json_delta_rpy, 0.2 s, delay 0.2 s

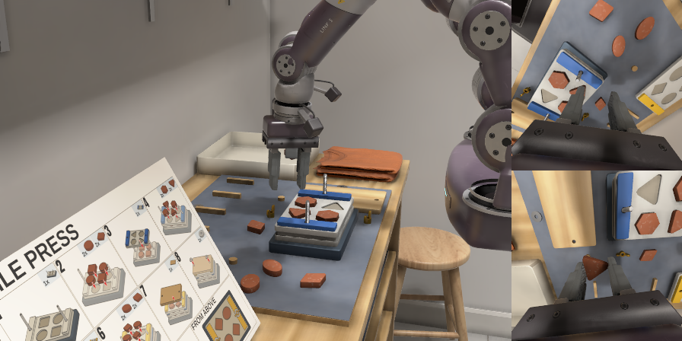R 482 -139 147, 1 -1 -100, -11 99 -1, 39. L 436 91 154, 7 -3 -100, 88 48 4, 42. Base. Camera 151 1191 548, 29 -91 -31, -95 -30 -1

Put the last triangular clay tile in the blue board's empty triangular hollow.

{"right": {"position": {"x": -34.8, "y": 33.1, "z": -1.2}, "rotation": {"roll": -0.2, "pitch": 0.2, "yaw": 16.2}, "grip": 0.39}, "left": {"position": {"x": 39.9, "y": 36.3, "z": 0.1}, "rotation": {"roll": -1.3, "pitch": -1.4, "yaw": 12.5}}}
